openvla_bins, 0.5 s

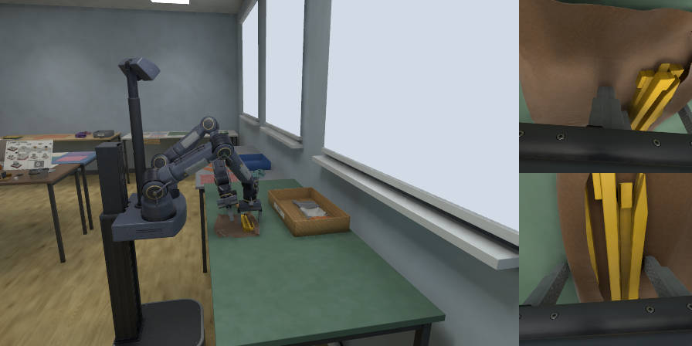R -52 259 1674, -2 94 34, -98 5 -19, 96. L -151 251 1716, 26 95 -15, 96 -24 14, 0. Base. Camera 688, 0 -97 -25

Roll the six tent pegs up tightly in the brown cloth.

133 127 129 128 128 128 222 128 128 128 128 128 128 1 128 128 128
